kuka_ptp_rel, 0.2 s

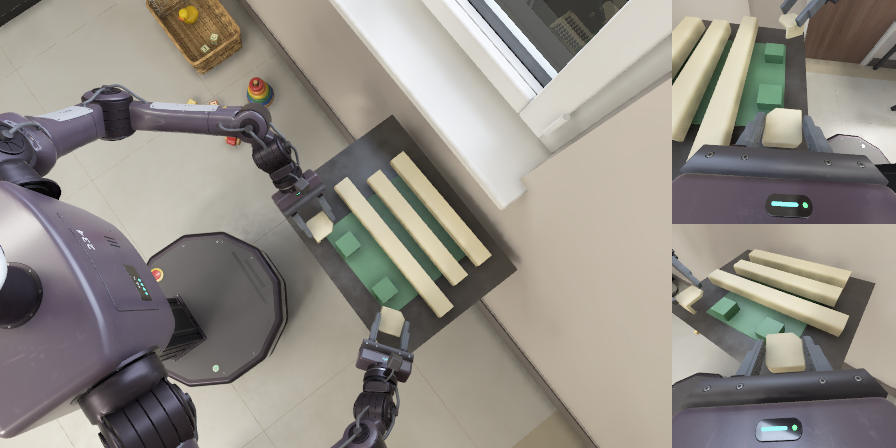R joints -30 49 15 100 -42 7 -149, 448 -348 82, 64 50 -59, 61 -79 0, 55. L joints 28 24 -48 84 -57 -8 -158, 445 -66 67, 2 -79 -62, -100 -3 1, 55. Torso joints 725. Base. Camera 379 -237 1193, 9 13 -99, 82 -57 0

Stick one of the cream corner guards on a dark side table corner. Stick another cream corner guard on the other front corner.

R: PTP_REL {A1 3.31, A2 5.85, A3 -3.05, A4 -7.09, A5 -4.56, A6 9.51, A7 -5.18}
R: GRIP(41.0)
L: PTP_REL {A1 -2.74, A2 4.08, A3 1.82, A4 3.68, A5 -0.63, A6 1.35, A7 -0.31}
L: GRIP(41.0)
SET_torso({t1 0.9})
